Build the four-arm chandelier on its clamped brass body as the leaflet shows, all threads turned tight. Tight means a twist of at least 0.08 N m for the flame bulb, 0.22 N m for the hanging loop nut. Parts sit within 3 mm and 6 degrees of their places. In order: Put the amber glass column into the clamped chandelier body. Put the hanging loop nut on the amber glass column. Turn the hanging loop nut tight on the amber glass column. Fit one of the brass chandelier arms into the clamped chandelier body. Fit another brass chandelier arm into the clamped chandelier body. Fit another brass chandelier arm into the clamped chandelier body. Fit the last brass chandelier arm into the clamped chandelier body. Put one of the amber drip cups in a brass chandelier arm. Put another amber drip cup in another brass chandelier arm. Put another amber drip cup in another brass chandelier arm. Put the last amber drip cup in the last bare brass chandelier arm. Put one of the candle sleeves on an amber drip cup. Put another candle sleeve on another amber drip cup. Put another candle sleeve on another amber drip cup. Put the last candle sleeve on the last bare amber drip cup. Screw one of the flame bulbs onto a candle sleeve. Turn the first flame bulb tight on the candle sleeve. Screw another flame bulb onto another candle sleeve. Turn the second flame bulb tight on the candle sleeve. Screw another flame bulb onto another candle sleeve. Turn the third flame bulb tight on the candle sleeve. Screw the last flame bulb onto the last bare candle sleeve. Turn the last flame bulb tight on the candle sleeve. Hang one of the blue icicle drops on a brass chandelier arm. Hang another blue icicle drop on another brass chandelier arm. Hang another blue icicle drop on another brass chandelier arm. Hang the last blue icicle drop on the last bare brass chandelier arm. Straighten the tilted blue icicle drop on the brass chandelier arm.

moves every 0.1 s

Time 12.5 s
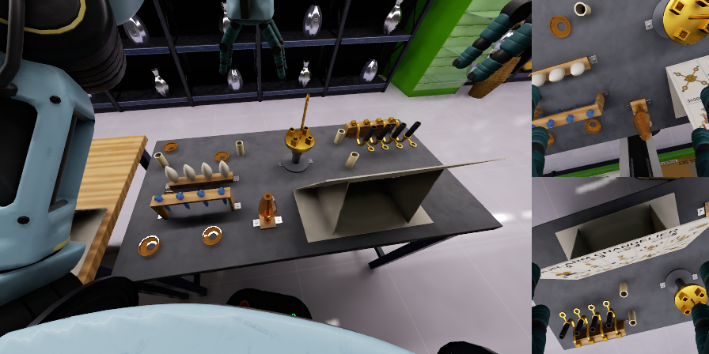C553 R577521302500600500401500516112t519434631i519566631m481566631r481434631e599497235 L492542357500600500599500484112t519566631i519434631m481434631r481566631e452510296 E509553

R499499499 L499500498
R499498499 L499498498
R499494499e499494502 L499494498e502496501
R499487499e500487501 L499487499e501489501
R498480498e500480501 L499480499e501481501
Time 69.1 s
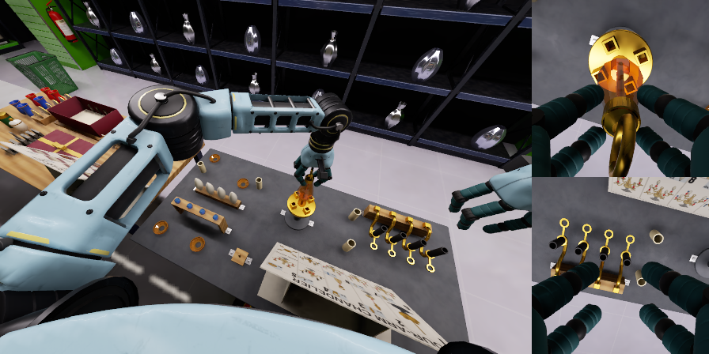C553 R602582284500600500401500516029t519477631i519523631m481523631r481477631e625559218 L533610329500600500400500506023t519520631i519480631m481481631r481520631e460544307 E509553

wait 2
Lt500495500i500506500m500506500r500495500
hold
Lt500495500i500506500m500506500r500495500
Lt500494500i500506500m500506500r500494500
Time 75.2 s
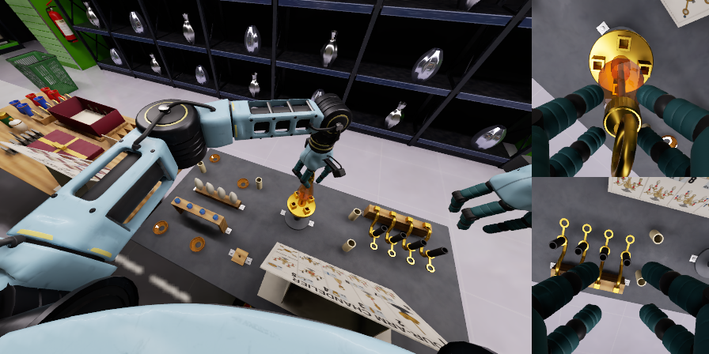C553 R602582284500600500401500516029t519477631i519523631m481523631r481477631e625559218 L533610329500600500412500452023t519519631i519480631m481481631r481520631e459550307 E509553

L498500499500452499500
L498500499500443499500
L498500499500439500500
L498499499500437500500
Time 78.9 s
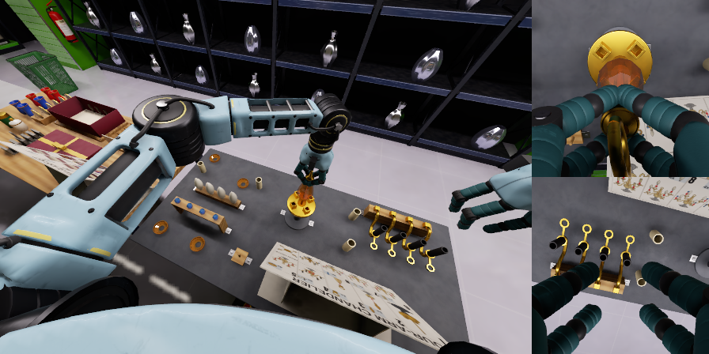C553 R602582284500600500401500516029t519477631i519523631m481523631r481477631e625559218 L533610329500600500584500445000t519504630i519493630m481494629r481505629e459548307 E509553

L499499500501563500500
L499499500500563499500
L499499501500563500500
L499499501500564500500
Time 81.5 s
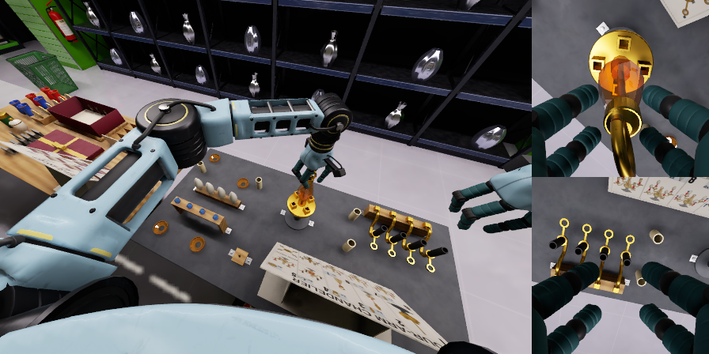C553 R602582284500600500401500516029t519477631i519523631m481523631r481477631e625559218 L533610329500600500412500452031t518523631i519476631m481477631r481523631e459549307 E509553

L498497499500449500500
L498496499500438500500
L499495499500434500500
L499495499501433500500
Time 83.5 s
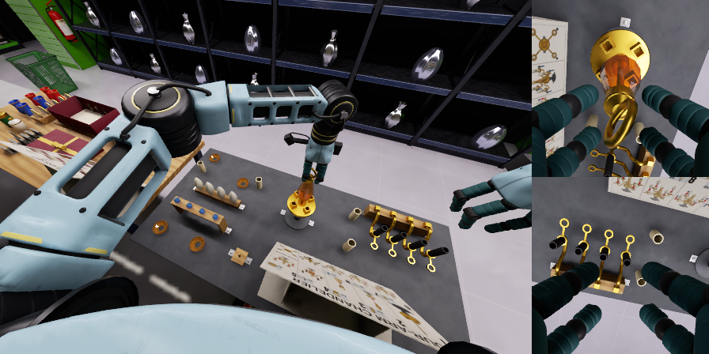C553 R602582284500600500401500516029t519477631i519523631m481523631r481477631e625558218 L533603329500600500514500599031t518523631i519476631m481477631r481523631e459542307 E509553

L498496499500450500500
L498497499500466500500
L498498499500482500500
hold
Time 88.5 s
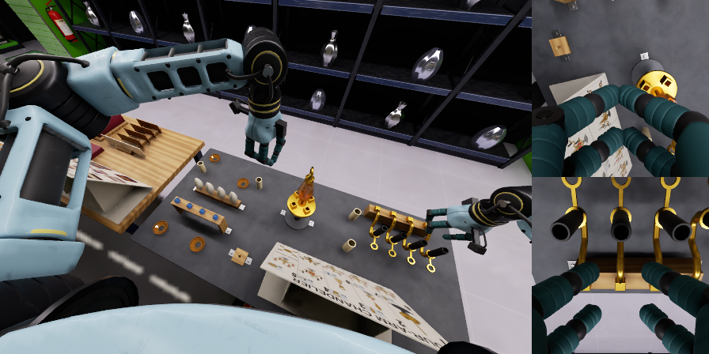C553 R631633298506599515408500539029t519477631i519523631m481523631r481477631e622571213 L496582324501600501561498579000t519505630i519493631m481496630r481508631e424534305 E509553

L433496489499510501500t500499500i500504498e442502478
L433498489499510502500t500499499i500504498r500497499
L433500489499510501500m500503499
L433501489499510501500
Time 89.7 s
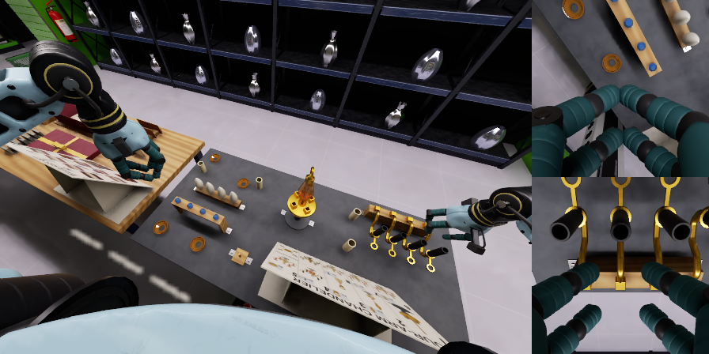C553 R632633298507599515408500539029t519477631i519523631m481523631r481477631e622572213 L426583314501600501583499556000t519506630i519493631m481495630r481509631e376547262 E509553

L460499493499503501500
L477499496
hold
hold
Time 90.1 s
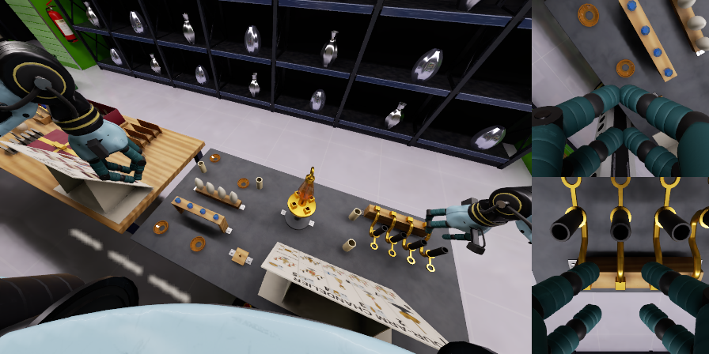C553 R632633298507599515408500539029t519477631i519523631m481523631r481477631e622572214 L419583313501600500584500554000t519506630i519493631m481495630r481509631e374549255 E509553

hold
hold
R503510507t500504500i500496501m500496501r500504501
R507521516t500507498i500491498m500491498r500509498e497514520
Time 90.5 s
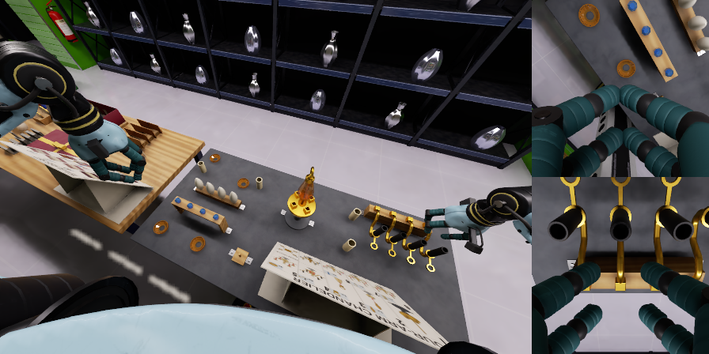C553 R632635300507599515408500539026t519479631i519521631m481521631r481479631e623572215 L419582313500600500584500554000t519506630i519493631m481495630r481509631e374549255 E509553

R511531525500500500500t500503500i500497500m500497500r500503500e491529529
R512537529t500508497i500489496m500489496r500511496
R510542528t500499501i500502501m500502501r500498501
R508545522t500498501
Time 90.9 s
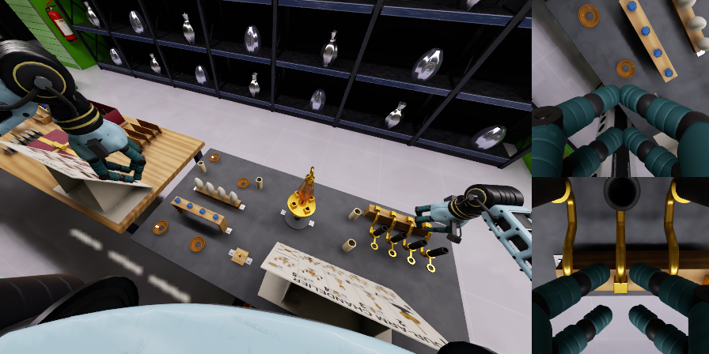C553 R636648309506599514408499540015t519484630i519515630m481515630r481485630e618582225 L419582313500600500584500554000t519506630i519493631m481495630r481509631e374549255 E509553

R504544514500500499500i500505502m500505502r500495502
R502540507
R501531502 Lr500496498
R500522500 Lm500504498
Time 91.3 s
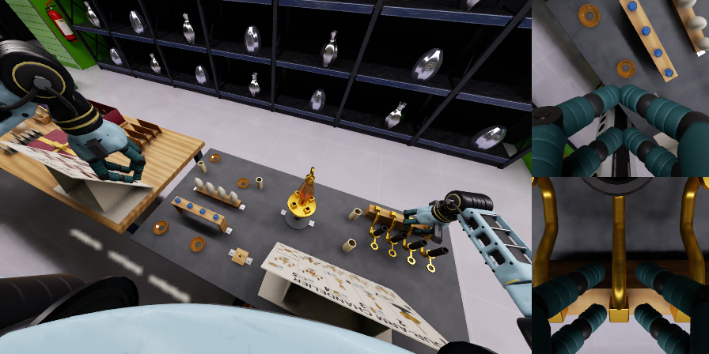C553 R638662312506599514408500539021t519481631i519519631m481519631r481481631e613589233 L419582313500600500584500554000t519506630i519493631m481495630r481508630e374549255 E509553

R500513499
Lm500504499
hold
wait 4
R501499500
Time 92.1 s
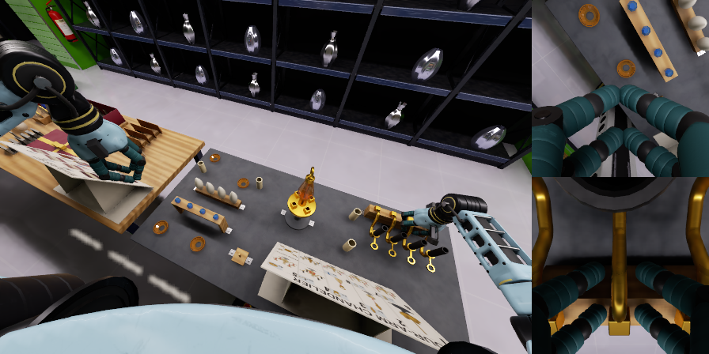C553 R638664312506599514408500540021t519481631i519519631m481519631r481481631e612591233 L419582313500600500584500554000t519506630i519493631m481496631r481509630e374549255 E509553

hold
Lm500503498
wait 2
Rt500505500i500495500m500495500r500505500 Lr500497499
hold
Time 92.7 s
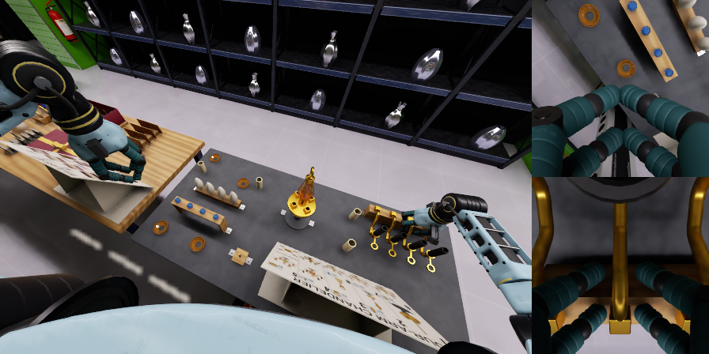C553 R638664312506599514408500540020t519482631i519518631m481518631r481482631e612591234 L419582313500600500584500554000t519506630i519493631m481495630r481509630e374549255 E509553

Rt500506500i500495500m500495500r500505500
Rt500506500i500495500m500495500r500501500
Rt500505500i500495500m500500499
Rt500501500i500495500
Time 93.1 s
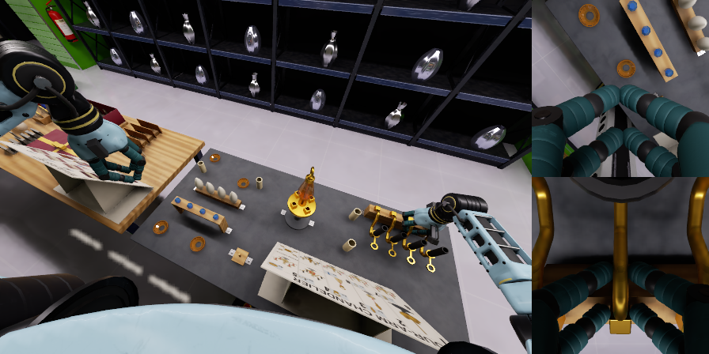C553 R638664312506599514408500539008t519489632i519513631m481516631r481484631e612591234 L419582313500600500584500554000t519506630i519493631m481496630r481509630e374549255 E509553

Rt500505498i500494498m500492498r500508498
Rt500513494i500483492m500479492r500519492
Rt500520490i500473484m500470485r500529485
Rt500521488i500471481m500469482r500531482
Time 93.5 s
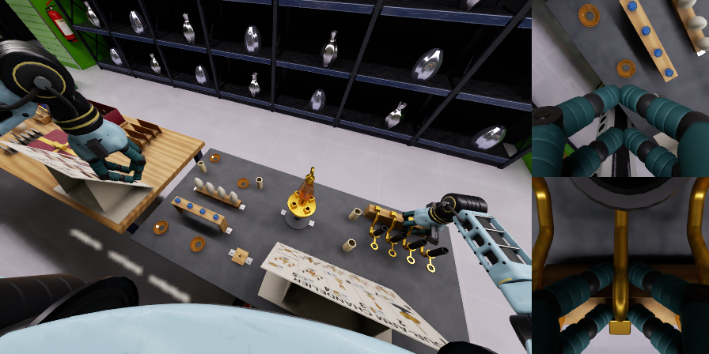C553 R638664312506599514408500539004t518490631i519511631m481513631r481486631e612591234 L419582313500600500584500554000t519506630i519493631m481496630r481509630e374549255 E509553

R500493498
R499483498i500471482
R497470499500497500500
R495461502500492500500t500519490
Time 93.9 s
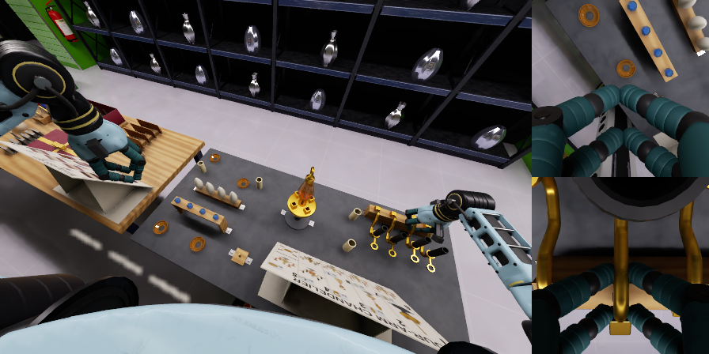C553 R637658312506599515407500538004t518491630i519511631m481513631r481487631e614589232 L419582313500600500584500554000t519506630i519493631m481496630r481509630e374549255 E509553

R488455507500484500500
R480452514499475501500
R470454519499467501500
R462458522499461501500 L499500499
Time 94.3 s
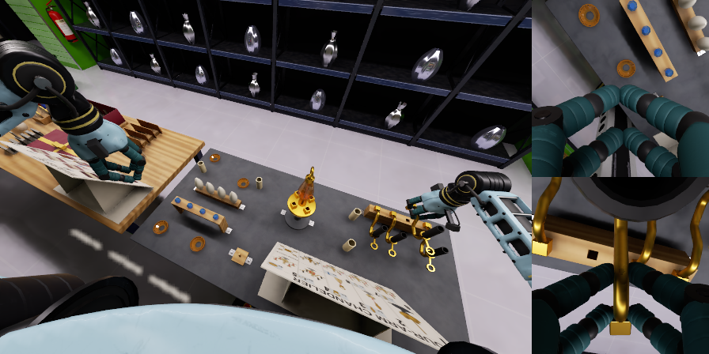C553 R630642318502599516400500507004t518491630i519511631m481513631r481487631e617584233 L419582313500600500584500554000t519506630i519493631m481496630r481509630e374549255 E509553

R454466521499456500500
R448474519499453500500
R443482517499450500500
R441488514499449500500
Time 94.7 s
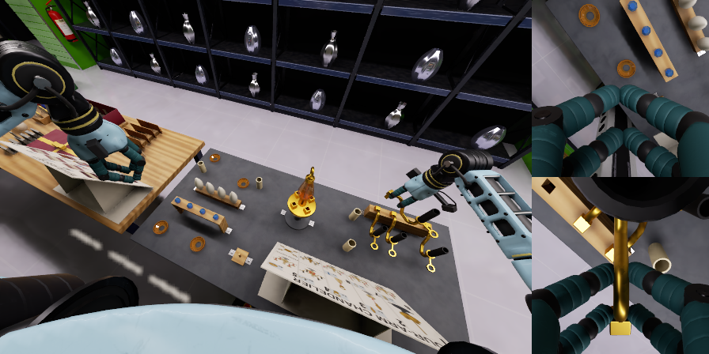C553 R611633325494599513413501450004t518491630i519511631m481513631r481487631e615583240 L419582313500600500584500554000t519506630i519493631m481496630r481509630e374549255 E509553

R440494511499448500500
R439497509499448500500
R439500507499449500500
R438501506499450500500
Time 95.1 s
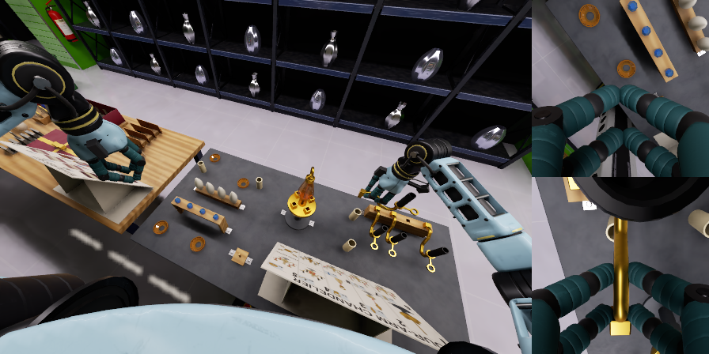C553 R589633328488599505461500408004t518491630i519511631m481513631r481487631e611585249 L419582313500600500584500554000t519506630i519493631m481496630r481509630e374549255 E509553

R438502505500453499500
R438501505500455499500e474508528
R440500504500460500500
R441498504500465500500
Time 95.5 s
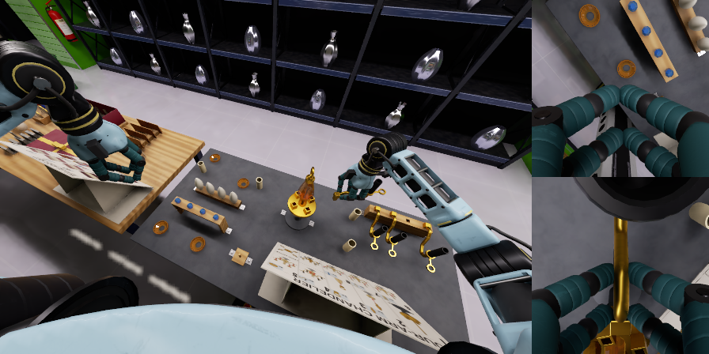C553 R567633330489599498514499401004t518491630i519511631m481513631r481487631e602587259 L419583313500600500584500554000t519506630i519493631m481496630r481509630e374549255 E509553

R449498504500472500500
R460497503501480500500
R475497502501489500500
R488498500501495500500
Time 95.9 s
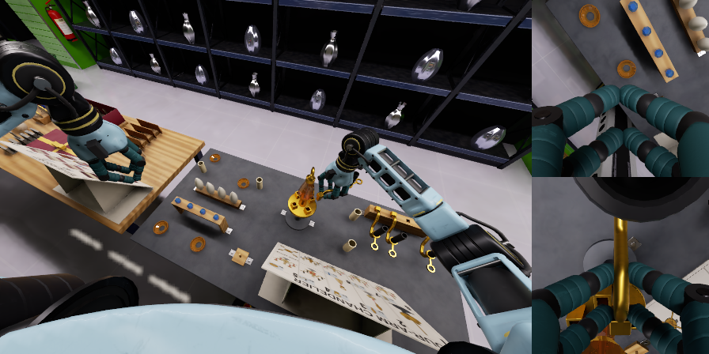C553 R554633331490599496537500407004t518491630i519511631m481513631r481487631e595588266 L419583313500600500584500554000t519506630i519493631m481496630r481509630e374549254 E509553

hold
hold
hold
R501499499t501519490i499470481m499470483r499529483
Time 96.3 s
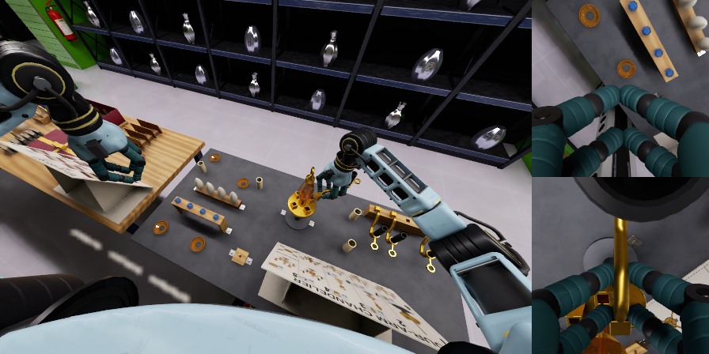C553 R553633331490599496538500407004t518491630i519511631m481513631r481487631e595588267 L419583313500600500584500554000t519506630i519493631m481496630r481509630e374549254 E509553

R499499501
R495500504499500500500
R492501507498500501500
R491501509
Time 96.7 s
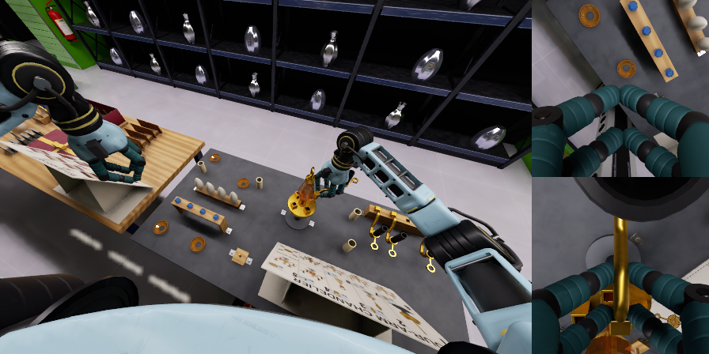C553 R551633333489599494538499407004t518491630i519511631m481513631r481487631e593587268 L419583313500600500584500554000t519506630i519493631m481496630r481509630e374549255 E509553

R492502508499500500500
R495504504
R498506500500500500500
R500506499
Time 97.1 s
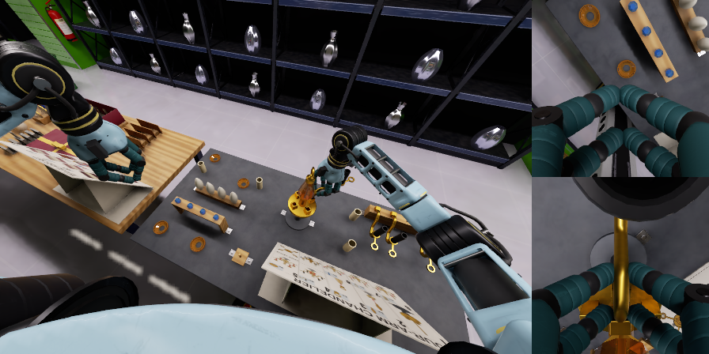C553 R549635335489599493538498407004t518491630i519511631m481513631r481487631e590587271 L419583313500600500584500554000t519506630i519493631m481496630r481509630e374549254 E509553

R501505498
hold
hold
Lr500496499
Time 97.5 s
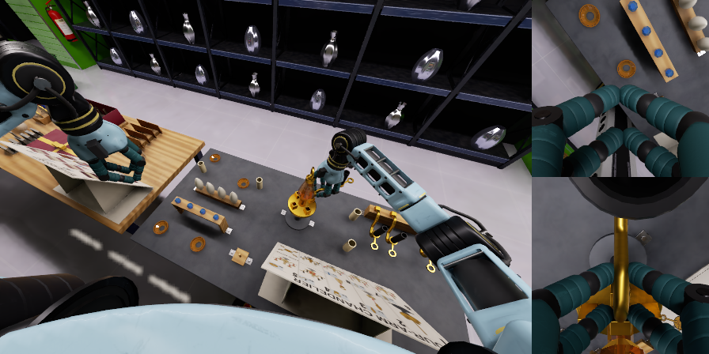C553 R549636335489599493538498407004t518491630i519511631m481513631r481487630e590588270 L419583313500600500584500554000t519506630i519493631m481496630r481509630e374549254 E509553

hold
hold
R500506499 Li500503498
R500511499
R500512499
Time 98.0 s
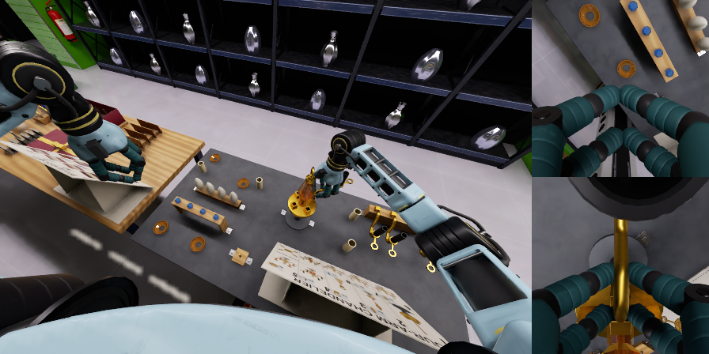C553 R549638335489599493538498407004t518491630i519511631m481513631r481487631e589588270 L419583313500600500584500554000t519506630i519493630m481495630r481508631e374549255 E509553

R500509499 Lm500504499
hold
hold
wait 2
Rt500509496i499484492m499484493r499516493
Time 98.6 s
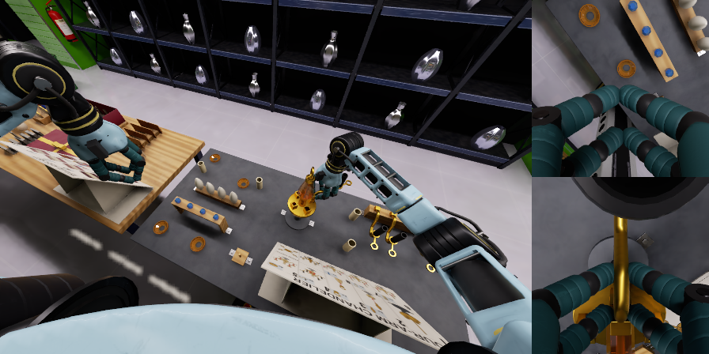C553 R549640335489599493538498407004t518491630i519511631m481513631r481487630e589589270 L419583313500600500584500554000t519506630i519493630m481496631r481509631e374549255 E509553

Rt500499500i500499500m500499500r500499500
R500501499500500500500t500498500i500502500m500502500r500498500
Rt500496500i500504500m500504500r500496500
Rt500489500i500510500m500510500r500490500
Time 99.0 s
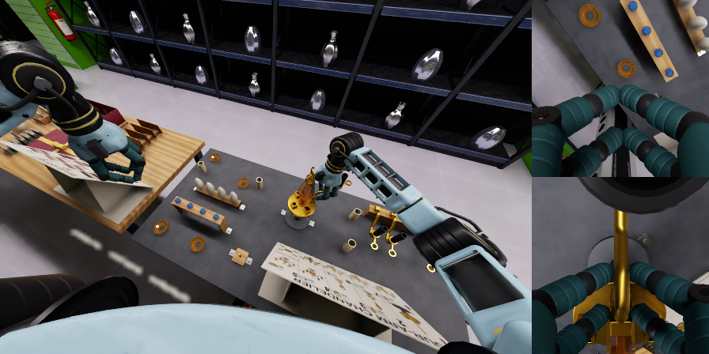C553 R549641335488599493538498408011t518487631i519514631m481517631r481483631e589589270 L419583313500600500584500554000t519506630i519493630m481496631r481509631e374549255 E509553

Rt500488500i500511499m500511499r500489500
Rt500492500i500508500m500506500r500495500 Lr500497498
Ri500503500m500501500 Lm500503498
R502493499
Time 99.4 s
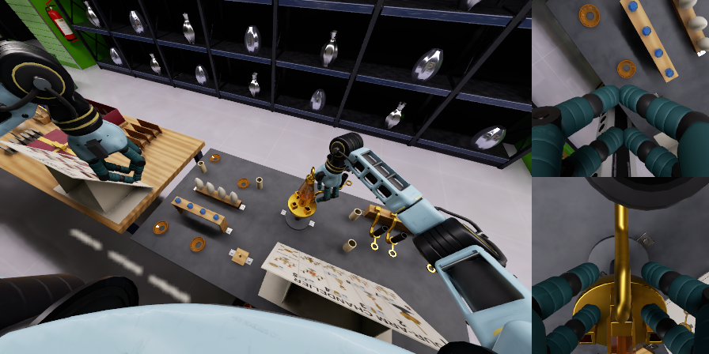C553 R549641335489599493538498407030t518477631i519523631m481524631r481476631e589589270 L419583313500600500584500554000t519506630i519493630m481496630r481509630e374549254 E509553

R502482499 Li500504499
R503469497500503500500
R506460493500508500500
R515455486500515500500
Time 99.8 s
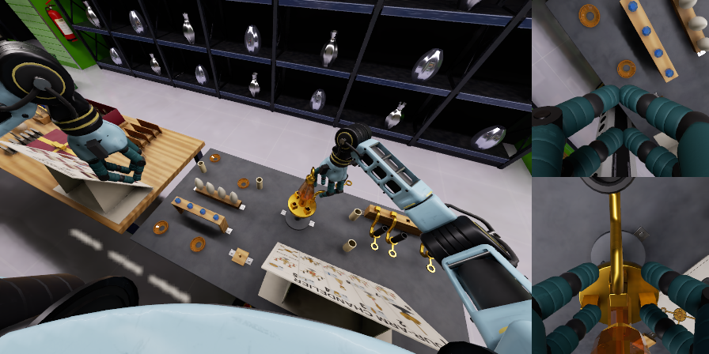C553 R550630334488599494532498405029t518477631i519523631m481523631r481477631e591587270 L419583313500600500584500554000t519506630i519493631m481496630r481509630e374549254 E509553

R526454479500522500500e534482486
R537459473500529501500e543479476
R546468469499534501500e545482466
R553479467499537502500
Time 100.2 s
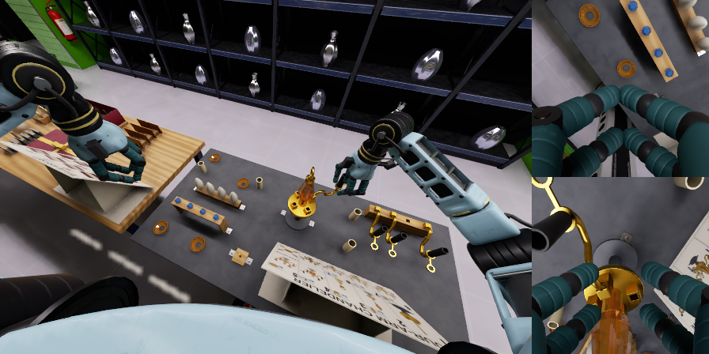C553 R563616325487599500497500400029t518477631i519523631m481523631r481477631e605581262 L419583313500600500584500554000t519506630i519493631m481496630r481509630e374549254 E509553

R557490468499540501500
R559498470499543501500
R559504471499545501500
R559509473499546501500
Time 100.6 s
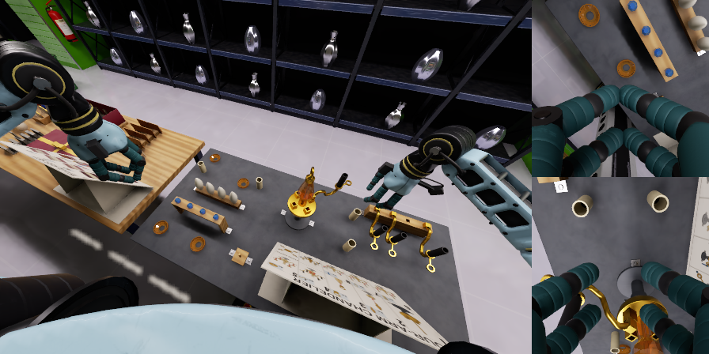C553 R584615315487599507446499416029t518477631i519523631m481523631r481477631e618576243 L419583313500600500584500554000t519506630i519493631m481496630r481509630e374549255 E509553

R559512474500547500500
R558515475500547499500
R558517476500546499500
R557518477500544499500
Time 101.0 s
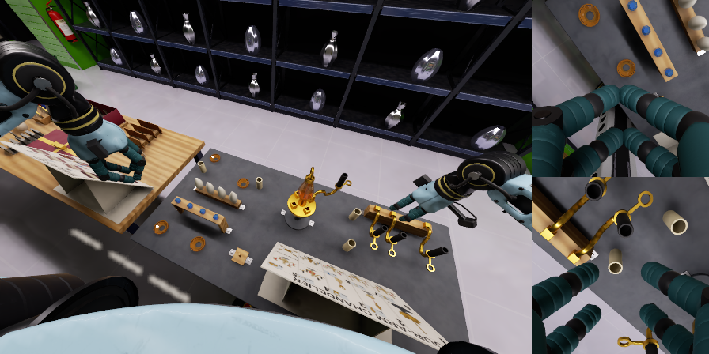C553 R605621307493599513409499459029t518477631i519523631m481523631r481477631e625565226 L419582313500600500584500554000t519506630i519493631m481496630r481509630e374549255 E509553

R557518478501543500500
R558518478501541499500
R558518478501539499500
R558517478500535499500
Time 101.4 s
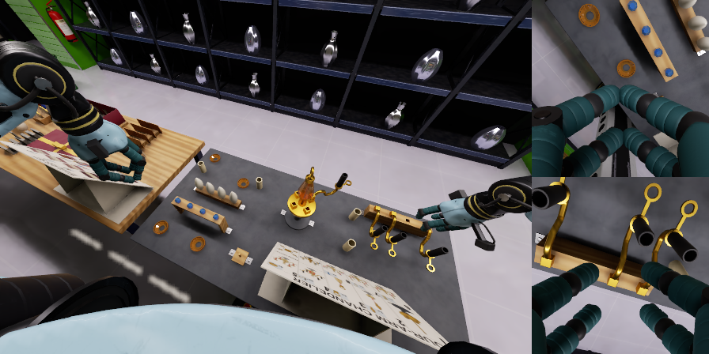C553 R626628299501599516400499509029t518477631i519523631m481523631r481477631e626551218 L419583313500600500584500554000t519506630i519493631m481496630r481509630e374549255 E509553

R557515479500531499500
R551511481500525499500
R541507485500518499500
R527504489500510499500
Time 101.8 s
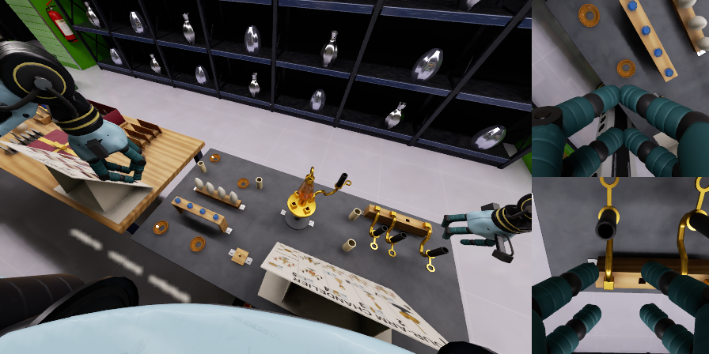C553 R643632293506599515407500538029t518477631i519523631m481523631r481477631e626546217 L419582313500600500584500554000t519506630i519493631m481496630r481509630e374549255 E509553

hold
R504500497500501499500
hold
hold
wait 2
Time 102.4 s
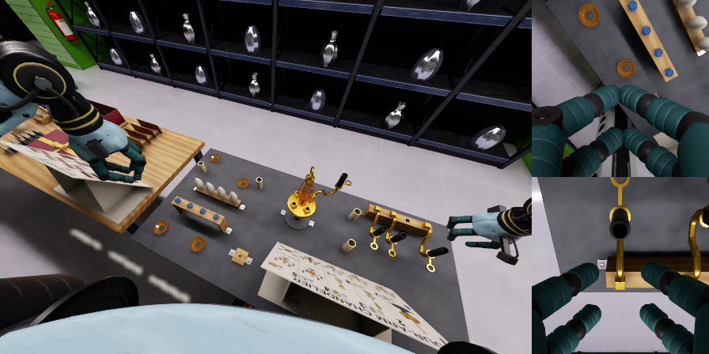C553 R645633292507599515408500539029t518477631i519523631m481523631r481477631e626546217 L419582313500600500584500554000t519506630i519493631m481496630r481509630e374549255 E509553

hold
R499500499
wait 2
R502510507t500501500i500497500m500497500r500502500
R506520515500501500500t500508498i500487496m500487496r500513496
R511531524t500502500i500497499m500496499r500503499
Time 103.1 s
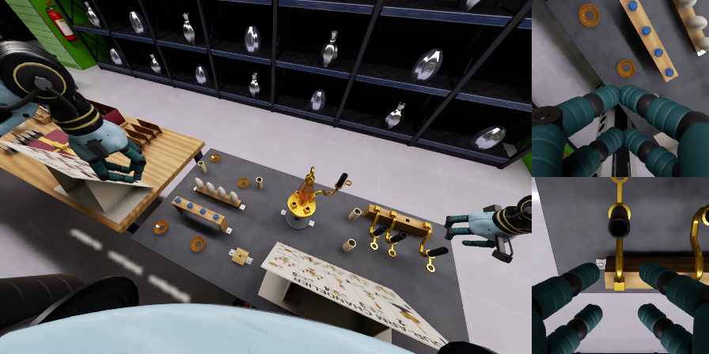C553 R646636295506599515408500539024t518479630i519519630m481520631r481480630e626552218 L419582313500600500584500554000t519506630i519493631m481496630r481509630e374549255 E509553

R513538528t500509498i500486496m500486496r500514496
R511544527t500498501i500503502m500503502r500497502
R507546521t500505499i500493499m500493499r500507499
R504544513t500497501i500507502m500507502r500494502
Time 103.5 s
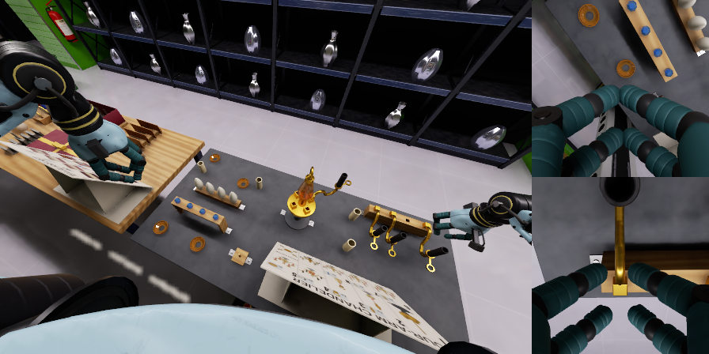C553 R650651304505599514408499540014t518483630i519513629m481514630r481486629e622573227 L418582313500600500584500554000t519506630i519493631m481496630r481509630e373549255 E509553

R502540506t500498501
R500531502r500494502
R500522501
R500512500
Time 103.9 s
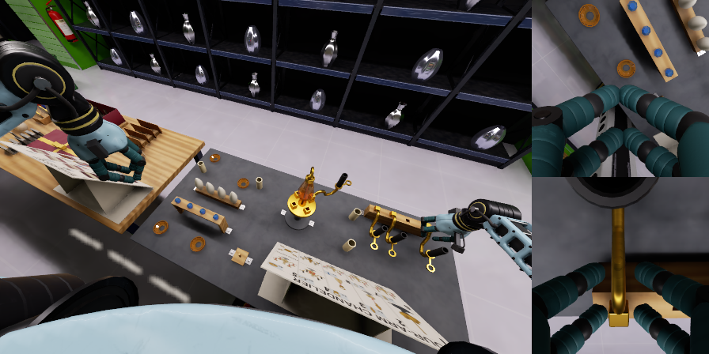C553 R651663306506599514408500540021t518481631i519518630m481518631r481482631e619580233 L419582313500600500584500554000t519506630i519493631m481496630r481509630e374549255 E509553

hold
hold
hold
hold
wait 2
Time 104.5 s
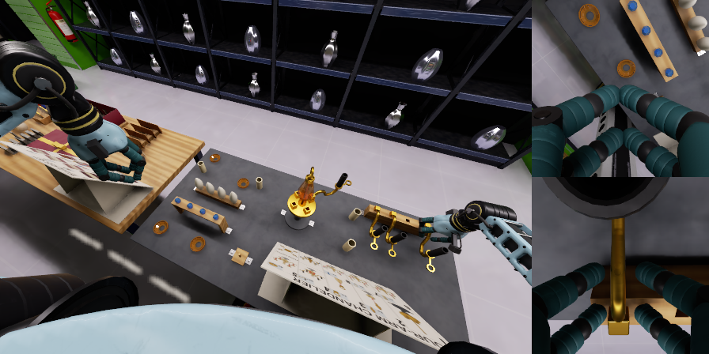C553 R651664306507599515408500540021t518481631i519519630m481519631r481481631e618581233 L419582313500600500584500554000t519506630i519493631m481496630r481509630e374549255 E509553

hold
R501499500
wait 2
R499500499
hold
Rt500504500i500496500m500496500r500505500
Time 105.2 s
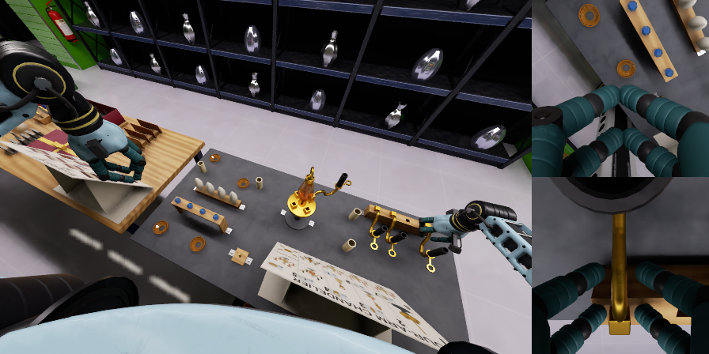C553 R651664306507599515408500540021t518481631i519519631m481519631r481481631e618581233 L419582313500600500584500554000t519506630i519493631m481496630r481509630e374549255 E509553

hold
Rt500505500m500496500r500505500
Rt500505500i500496500m500496500
Rt500505500m500496500r500500499
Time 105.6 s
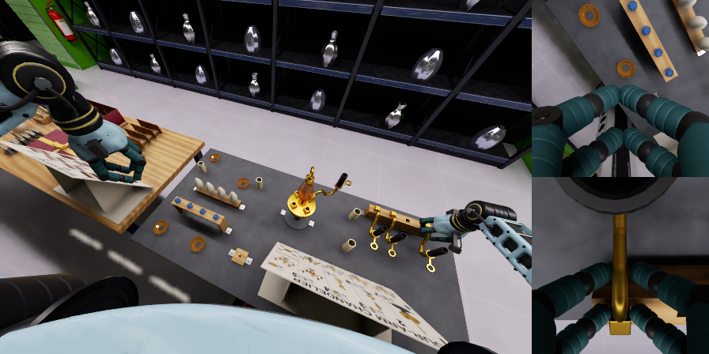C553 R651664306507599515408500540011t518487631i519514631m481515631r481485631e618581233 L419582313500600500584500554000t519506630i519493631m481496630r481509630e374549255 E509553

Rt500505500i500496500m500501500
Rt500499500i500496501m500501500
Rt500501500i500501501m500499500
Rt500509496i500490495m500487495r500512496
Rt500517492i500479489m500476489r500523490
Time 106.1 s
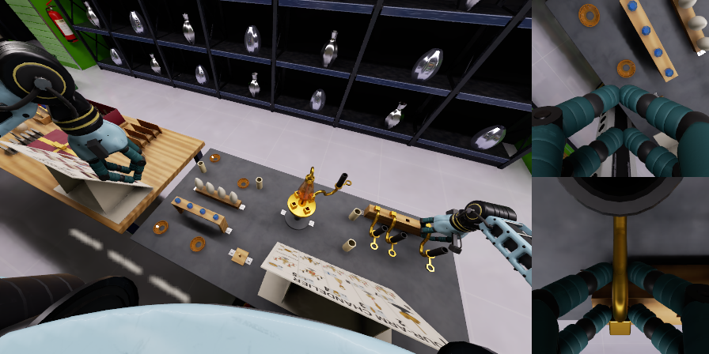C553 R651665306507599515408500540006t518489631i519512631m481513630r481486630e618581233 L419582313500600500584500554000t519506630i519493631m481496630r481509630e374549255 E509553

R500497499t500522488i500471482m500470483r500530484
R499487499t501518490i500475485m500475486r500524487
R498475498t501519490i500473483m500474485r500523487
R492463496500498500500i500472482m500473484r500524486
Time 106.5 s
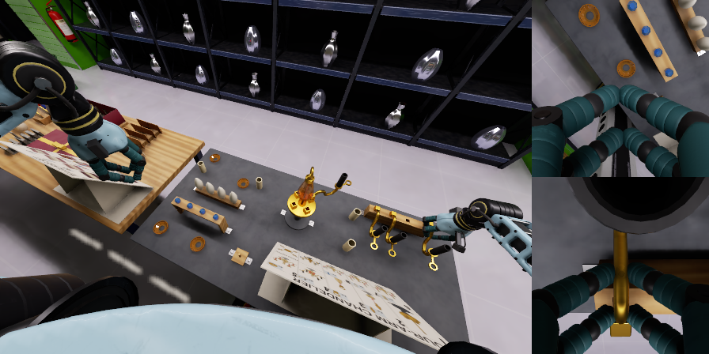C553 R651659306507599515408500540004t518490630i519511630m481511630r481489629e619579232 L419582313500600500584500554000t519506630i519493631m481496630r481509630e374549255 E509553

R483456494500496500500
R471452493500494500500
R461451492499492501500
R453454492499489501500
